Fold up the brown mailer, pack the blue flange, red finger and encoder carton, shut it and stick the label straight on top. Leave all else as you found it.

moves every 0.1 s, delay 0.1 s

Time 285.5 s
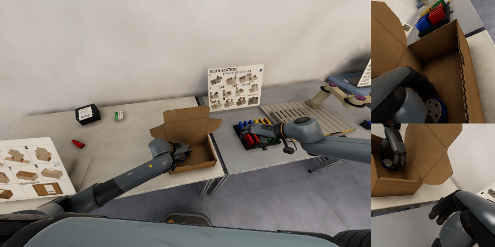C550 R579636332495600506426493566054t517511624i527582625m506582624r484583621e623537249 L493665325500600500423500436055t517490624i526421625m506415625r485423621e404617255 E504550

R514499501499488499500e500504505 L499458496t500503500m500499500
R515499501498489498500e500504505 L493460494500499500500
R515499501498489498500e500505505 L486465492500498500500
R515499501499489498500e500505505 L475473489500498500500
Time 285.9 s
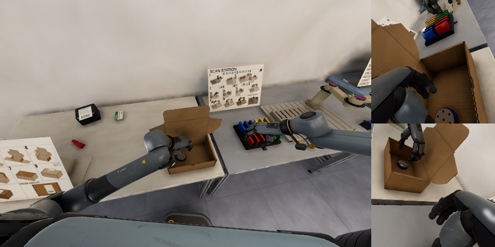C550 R585635332497600503415496552054t517511624i527582625m506582624r484583621e622538251 L493649323500600500424500435067t516495624i527412625m506411625r484412621e401614257 E504550

R513499501499490499500e499503507 L468480488500497500500t500499500
R509499501499492499500 L473488489
R506499500499495499500 L482495493499499501500
R504500500500497499500 L487498496499499501500
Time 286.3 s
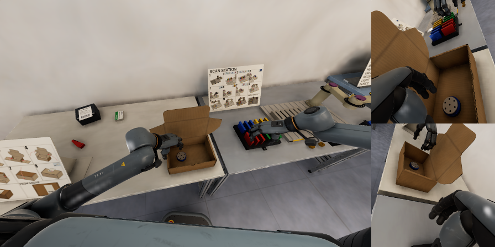C550 R591635332498600501408498539054t517511624i527582625m506582624r484583621e622540254 L481639319501600501426501432066t517495624i527412625m506411625r484412621e392608250 E504550

R504501501500498500500 L490496496500499500500e505508482
R504500500499497500500 L490495496501499500500e535536461
R504499499499497499500 L488496496e567552449
R505499500500497499500 L486498495500498501500e588547450
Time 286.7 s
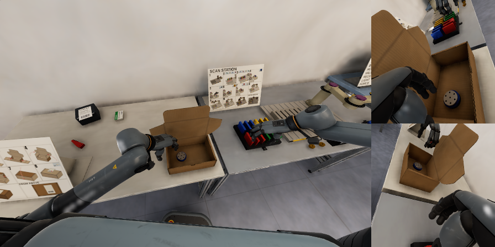C550 R593635332499600500406499535054t517511624i527582625m506582624r484583621e622540255 L476638317501600501427501431066t517494624i527412625m506411625r484412621e396613240 E504550

R505500500500497500500 L485498495e599534458
R505500501500497500500 L485498495500498501500e603518471
R504500501500497500500 L487499495499498501500e586505484
L493499497e546499496
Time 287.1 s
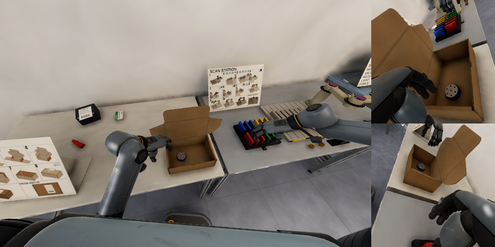C550 R595635332500600500405499530054t517511624i527582625m506582624r484583621e622540256 L470637315501600501429501429066t517494624i527412625m506411625r484412621e437628222 E504550

Le514499501
hold
hold
L500500500
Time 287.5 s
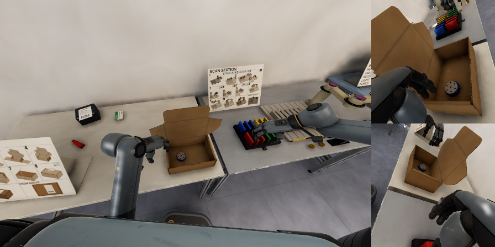C550 R595635332499600501404499529054t517511624i527582625m506582624r484583621e622541256 L468636314500600500430500429066t517494624i527412625m506411625r484412621e449628220 E504550

hold
R500498500 L500498500
R500494500e500493501 L500494500e500494500
R499488500e500487501 L500488500e500487499
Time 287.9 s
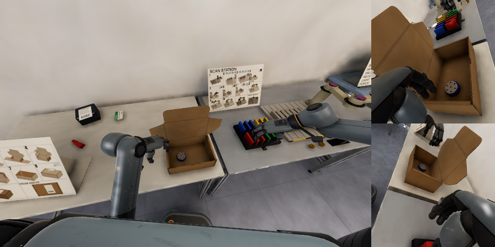C550 R595634332499600500404499529054t517511624i527582625m506582624r484583621e622540256 L468636314500600500430500429066t517494624i527412625m506411625r484412621e448627221 E504550

R499483500e500482501 L500483500e500481499
R500479500e500480500 L500480499e500479500
R500475500e500478499 L500475500e500479502
R500473499e500477498 L500473500e500480504
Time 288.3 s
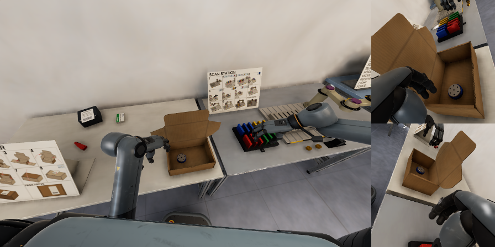C550 R595634332499600501404499529054t517511624i527582625m506582624r484583621e622540256 L468636314500600500430500429066t517494624i527412625m506411625r484412621e448628221 E504550

R500476500e500478499 L499476500e500480502
R500479500e500480500 L499479500e500480500
R500481500e500480501 L500481500e500479499
R500480500e500480501 L500480500e500479499
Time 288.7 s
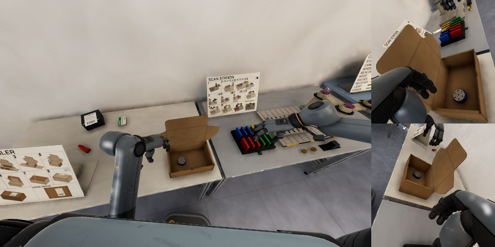C550 R595633332500600501404499529054t517511624i527582625m506582624r484583621e622540256 L468635314500600500430500429066t517494624i527412625m506411625r484412621e448628222 E504550

R500479500e500479500 L500479500e500479500
R500478499e500479500 L500478500e500479500
R500478500e500479500 L500478500e500479500
R500480500e500480501 L500480500e500479499
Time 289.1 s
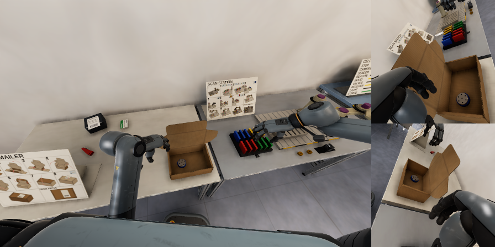C550 R595633332499600500404499529054t517511624i527582625m506582624r484583621e622540255 L468635314500600500430500429066t517494624i527412625m506411625r484412621e448628222 E504550

R500480500e500479501 L500480500e500479499
R500479500e500479501 L500480500e500479499
R499478500e500479500 L500478500e500479500
R499479500e500479501 L500479500e500479500
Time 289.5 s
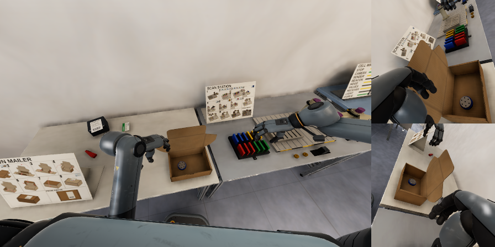C550 R595633332499600501404499529054t517511624i527582625m506582624r484583621e622540256 L468635314500600500430500429066t517494624i527412625m506411625r484412621e448628221 E504550

R500480500e500479501 L500480500e500479499
R500479500e500479500 L500480500e500479499
R500479500e500479500 L500479500e500479500
R500480500e500480500 L500479500e500479500
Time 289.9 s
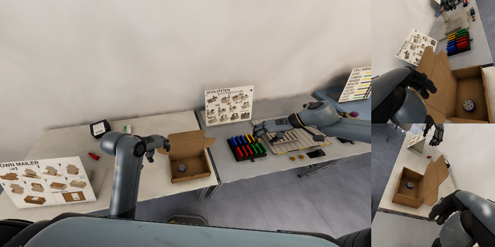C550 R595633332499600501404499529054t517511624i527582625m506582624r484583621e622540256 L468635314500600500430500429066t517494624i527412625m506411625r484412621e448628221 E504550

R500482500e500480502 L499482500e500479498
R500487499e500483503 L499487500e500481496
R500493500 L500493500e500488497
Le500496499
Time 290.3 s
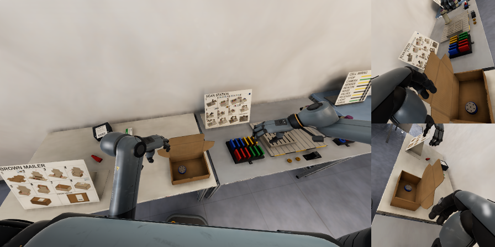C550 R595634332499600500404499529054t517511624i527582625m506582624r484583621e622540256 L468636314500600500430500429066t517494624i527412625m506411625r484412621e448628221 E504550

hold
R500499500
hold
hold
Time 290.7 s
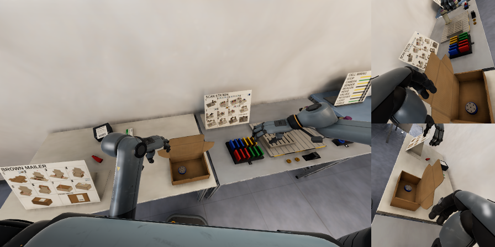C550 R595635332499600500404499529054t517511624i527582625m506582624r484583621e622541256 L468637314500600500430500429066t517494624i527412625m506411625r484412621e448628220 E504550

B500500501
B500500506
B500500513
B500500521
R498499501 L499500500e506500499 B500500529
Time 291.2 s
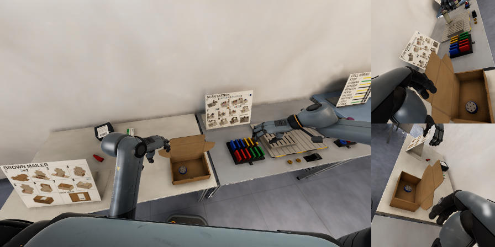C550 R595635332499600501404499529054t517511624i527582625m506582624r484583621e621541257 L468637314500600500430500429066t517494624i527412625m506411625r484412621e448628221 E504550

R498499501 L498500500e506500499 B500500536
Le503500500 B500500543
B500500548
R499500500 B500500554
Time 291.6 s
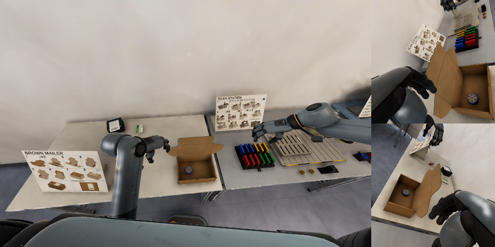C550 R595635332499600501404499529054t517511624i527582625m506582624r484583621e622540256 L468637314500600500430500429066t517494624i527412625m506411625r484412621e450628220 E504550

B500500559
R499500501 L499500499 B500500564
B500500569
B500500573
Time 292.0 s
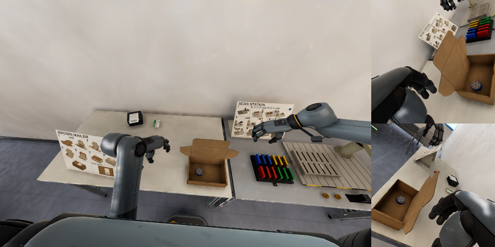C550 R595635333499600500404499529054t517511624i527582625m506582624r484583621e621541257 L468637314500600500430500429066t517494624i527412625m506411625r484412621e450628220 E504550

Le504500500 B500500577
B500500580
R499499500 B500500582
B500500583
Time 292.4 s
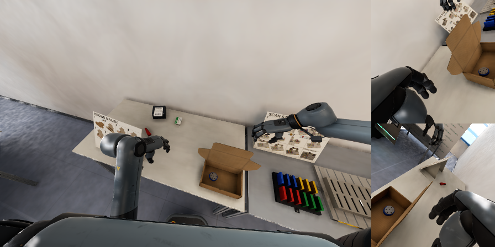C550 R595635333499600500404499529054t517511624i527582625m506582624r484583621e621541257 L468637313500600500430500429066t517494624i527412625m506411625r484412621e451628220 E504550

R499499500500499499500 B500500584
B500500584
R500500499500500500500 B500500584
R500500499 B500500582
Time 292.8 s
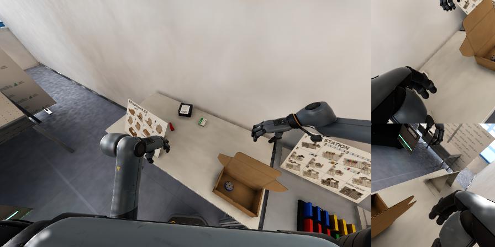C550 R595635333500600500404500528054t517511624i527582625m506582624r484583621e621540257 L468637313500600500430500429066t517494624i527412625m506411625r484412621e451628220 E504550

B500500580
B500500577
B500500575
B500500571
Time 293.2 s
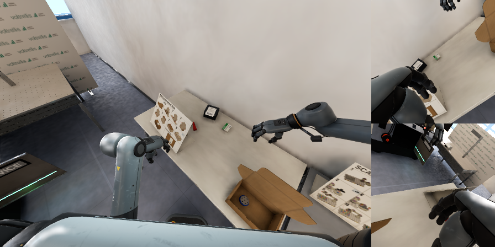C550 R595635333500600500404500528054t517511624i527582625m506582624r484583621e621540257 L468636313500600500430500429066t517494624i527412625m506411625r484412621e451628220 E504550

B500500566
B500500560
B500500554
R501500499 B500500548
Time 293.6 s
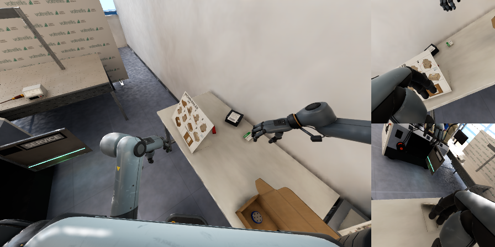C550 R595635333500600500404500528054t517511624i527582625m506582624r484583621e622540257 L468637313500600500430500429066t517494624i527412625m506411625r484412621e451628220 E504550

B500500542
R501500499 B500500536
L501500500 B500500529
Le496501500 B500500522
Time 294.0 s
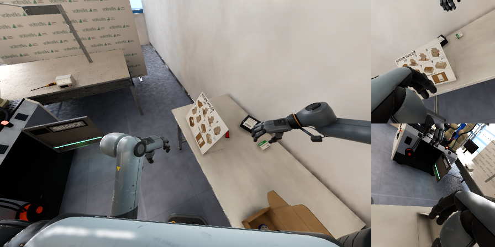C550 R595635333500600500404500528054t517511624i527582625m506582624r484583621e622540257 L468636314500600500430500429066t517494624i527412625m506411625r484412621e451628220 E504550

R501499499 B500500514
Le492501501 B500500506
R501500499 B504500501
B514500499
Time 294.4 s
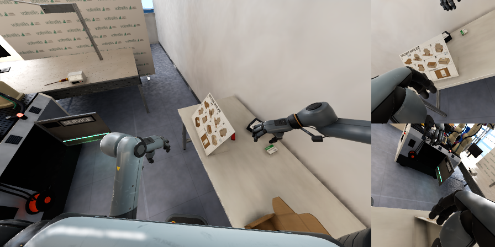C550 R595634332500600500404500528054t517511624i527582625m506582624r484583621e622540256 L468636314500600500430500429066t517494624i527412625m506411625r484412621e449628220 E504550

B527500499
B539500500
B548500500
L500502507 B556500500
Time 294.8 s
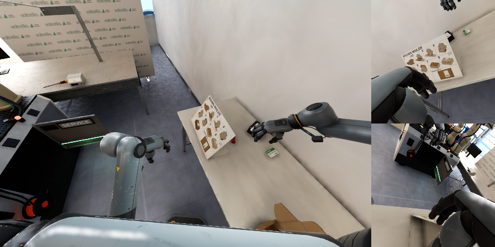C550 R595634333500600501404500528054t517511624i527582625m506582624r484583621e622541259 L468636314500600501430501429066t517494624i527412625m506411625r484412621e448628223 E504550

B561500500
B564500500
B562500499
B559500499
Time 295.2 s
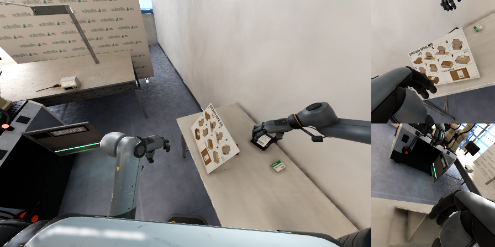C550 R595635332500600500404500528054t517511624i527582625m506582624r484583621e622540256 L468636314500600500430500429066t517494624i527412625m506411625r484412621e448628220 E504550

B553500500
B544500500
B533500500
B521500500
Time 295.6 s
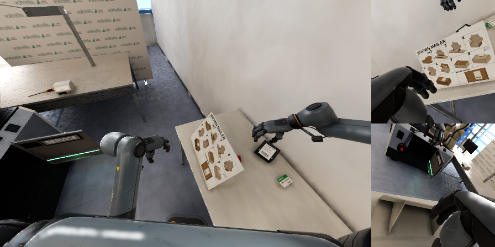C550 R595635332500600500404500528054t517511624i527582625m506582624r484583621e621540255 L468637313500600500430500429066t517494624i527412625m506411625r484412621e448628219 E504550

B509500500
hold
hold
hold
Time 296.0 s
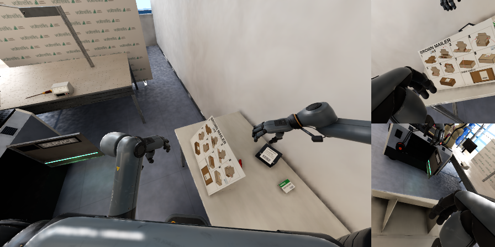C550 R595635332500600500404500528054t517511624i527582625m506582624r484583621e622540256 L468636314500600500430500429066t517494624i527412625m506411625r484412621e448628220 E504550

hold
hold
hold
hold
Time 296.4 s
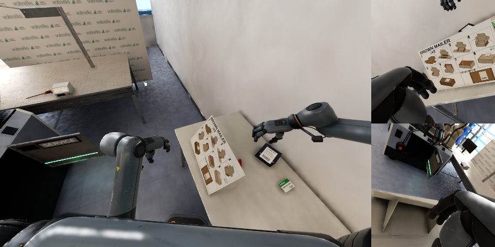C550 R595635332500600500404500528054t517511624i527582625m506582624r484583621e622540256 L468636314500600500430500429066t517494624i527412625m506411625r484412621e448628220 E504550

hold
E498501
E483502
E455505
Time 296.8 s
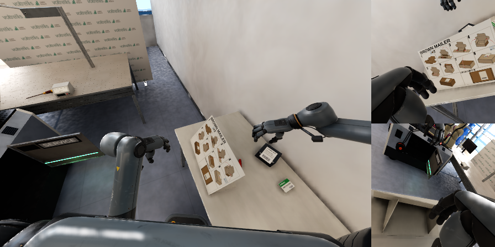C550 R595635333500600500404500528054t517511624i527582625m506582624r484583621e622540257 L468636314500600500430500429066t517494624i527412625m506411625r484412621e448628221 E504550

E421508
E391510
E371512
E365513
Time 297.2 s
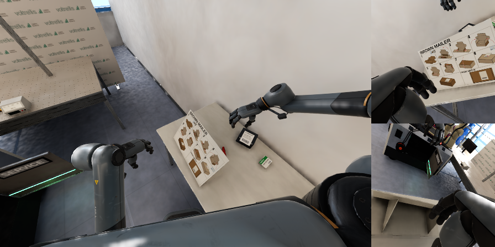C552 R563634355500600500400500501054t517511624i527582625m506582624r484583621e609540290 L446636302500600500452500412066t517494624i527412625m506411625r484412621e453627207 E488551

E374512
E397510
E431507
hold
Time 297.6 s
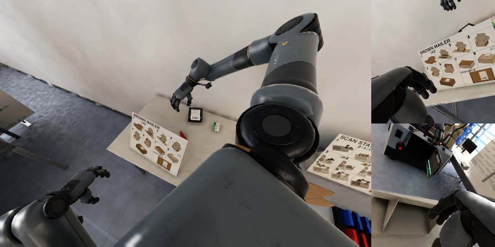C555 R487633371500600500415500448054t517511624i527582625m506582624r484583621e561539340 L416635265500600500505500400066t517494624i527412625m506411625r484412621e472626188 E456554

hold
hold
hold
hold
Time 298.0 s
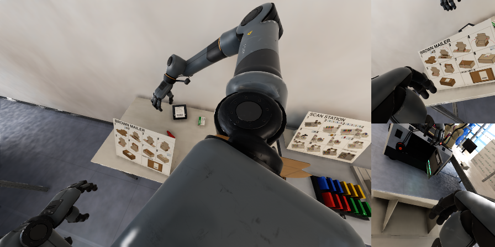C555 R470633369500600500422500438054t517511624i527582625m506582624r484583621e547539347 L412634254500600500518500402066t517494624i527412625m506411625r484412621e477626185 E449555

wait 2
R500502500 L500502500
R500507500e500507500 L500507500e500507500
R500513500e501514500 L500514500e500515500
R500519500e500520500 L500519500e500520500
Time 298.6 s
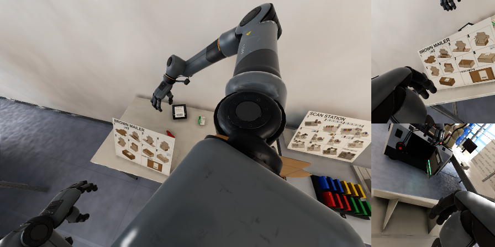C555 R470633369500600500422500438054t517511624i527582625m506582624r484583621e547539347 L412635254500600500518500402066t517494624i527412625m506411625r484412621e477626185 E449555

R500524500e499522501 L500524500e501520498
R500527500e498523501 L500526500e502520498
R500523500e499521500 L500523500e501520499
R500520500e500520500 L500520500e500520500
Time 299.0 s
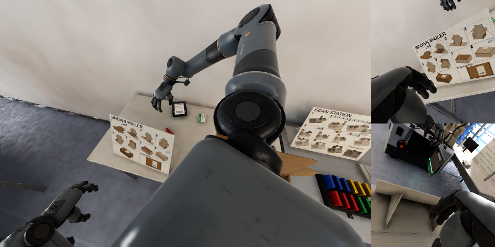C555 R470635369500600500422500438054t517511624i527582625m506582624r484583621e546538347 L412636254500600500518500402066t517494624i527412625m506411625r484412621e478625184 E449555

R500519500e501520500 L500519499e500520500
R500519500e501520500 L500519499e500520500
R500519500e500520500 L500520500e500520500
R500519500e500519500 L500519500e500520501
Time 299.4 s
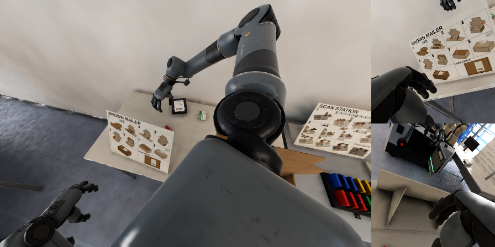C555 R470635369500600500422500438054t517511624i527582625m506582624r484583621e546538348 L412636254500600500518500402066t517494624i527412625m506411625r484412621e478625184 E449555

R500520500e500519500 L500519500e500520500
R500520499e501520500 L500519500e499520500
R500519499e501520500 L500520500e500520500
R500518500e501519500 L500519500e499520501
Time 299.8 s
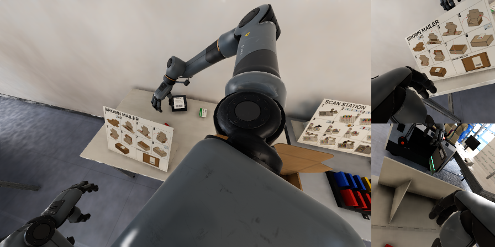C555 R470635369500600500422500438054t517511624i527582625m506582624r484583621e546538348 L412636254500600500518500402066t517494624i527412625m506411625r484412621e478625184 E449555

R500514500e502517499 L500514500e498521502
R500508500e502512499 L500507500e497516503
hold
hold
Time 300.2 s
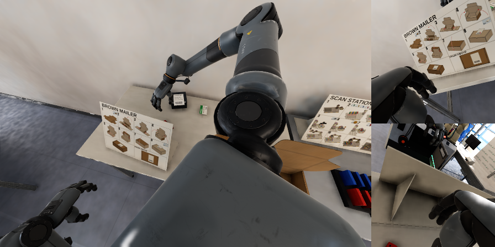C555 R470632369500600500422500438054t517511624i527582625m506582624r484583621e547538347 L412634254500600500518500402066t517494624i527412625m506411625r484412621e477626185 E449555

L500501499
hold
hold
R500507500500499500500
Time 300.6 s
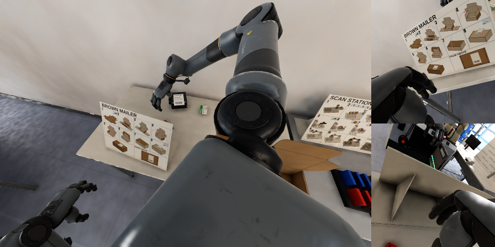C555 R470633369500600500422500438054t517511624i527582625m506582624r484583621e547538347 L412634254500600500518500402066t517494624i527412625m506411625r484412621e477626185 E449555

R499515500500498500500
R498525499500496500500
R497534499500495500500
R497540499500494500500
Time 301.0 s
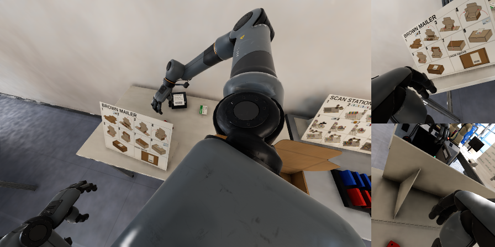C555 R469641369500600500425500434054t517511624i527582625m506582624r484583621e544541349 L412634254500600500518500402066t517494624i527412625m506411625r484412621e477626185 E449555

R497542499500494500500
R497541499500494500500
R498538499500495500500
R498528499501496500500
